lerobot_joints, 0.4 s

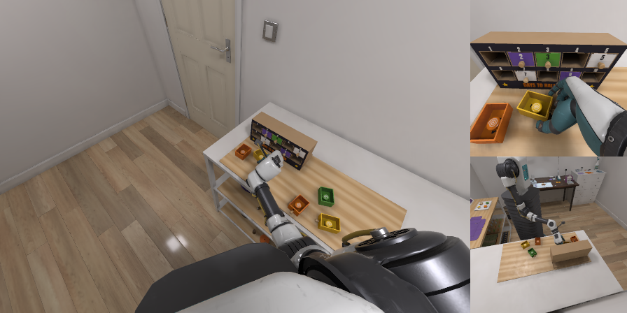R joints 8 4 74 -35 -47 106, 535 -338 39, 57 13 -81, 23 -97 0, 42, tips 15 8 125, 15 86 125, 7 44 74, -10 40 66, -21 39 59. Torso joints 449. Base. Camera 63 -27 745, 59 -19 -78, -31 -95 0
{"j1.pos": 8.5, "j2.pos": 4.4, "j3.pos": 74.1, "j4.pos": -35.4, "j5.pos": -47.3, "j6.pos": 105.9, "grip.pos": 44, "thumb_x.pos": 15.3, "thumb_y.pos": 7.8, "thumb_z.pos": 124.5, "index_x.pos": 14.8, "index_y.pos": 86.4, "index_z.pos": 125.3, "middle_x.pos": 6.6, "middle_y.pos": 43.6, "middle_z.pos": 74.1, "ring_x.pos": -9.6, "ring_y.pos": 40.3, "ring_z.pos": 65.5, "little_x.pos": -21.3, "little_y.pos": 39.1, "little_z.pos": 59.5, "t1.pos": 448.7, "forward.pos": 0.0, "left.pos": 0.0, "turn_left.pos": 0.0}

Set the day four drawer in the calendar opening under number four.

{"j1.pos": 8.6, "j2.pos": 4.3, "j3.pos": 73.0, "j4.pos": -36.0, "j5.pos": -46.5, "j6.pos": 106.8, "grip.pos": 35, "thumb_x.pos": 15.3, "thumb_y.pos": 15.8, "thumb_z.pos": 124.5, "index_x.pos": 14.8, "index_y.pos": 77.4, "index_z.pos": 125.3, "middle_x.pos": 6.6, "middle_y.pos": 43.5, "middle_z.pos": 73.4, "ring_x.pos": -9.6, "ring_y.pos": 40.3, "ring_z.pos": 65.3, "little_x.pos": -21.1, "little_y.pos": 39.1, "little_z.pos": 59.7, "t1.pos": 448.7, "forward.pos": 0.0, "left.pos": -0.1, "turn_left.pos": 0.0}
